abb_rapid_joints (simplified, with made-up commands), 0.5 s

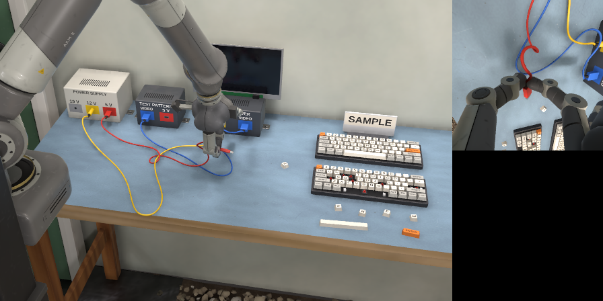R joints 51 35 13 114 -8 24 -43, 504 -320 915, 23 -3 -97, 97 -3 23, 0, tips 0 -13 178, 30 126 155, 0 9 172, -30 125 157. Torso joints 814. Camera -733 -653 1822, 79 20 -58, 24 -97 0
MoveAbsJ [50.6,35.1,13.4,113.7,-7.7,24.1,-43.2], v10, fine, tool0;
g_MoveTo 0.0;
Set_thumb [0.0,-13.4,177.7];
Set_index [30.3,125.9,155.3];
Set_middle [0.0,8.8,171.6];
Set_ring [-30.3,125.0,156.7];
Set_torso [814.3];

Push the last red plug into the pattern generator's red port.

MoveAbsJ [66.3,38.1,31.8,118.1,-6.9,17.0,-61.1], v150, fine, tool0;
g_MoveTo 0.2;
Set_thumb [0.0,8.5,166.9];
Set_index [30.3,126.0,155.2];
Set_middle [0.0,-10.2,162.3];
Set_ring [-30.3,127.3,154.4];
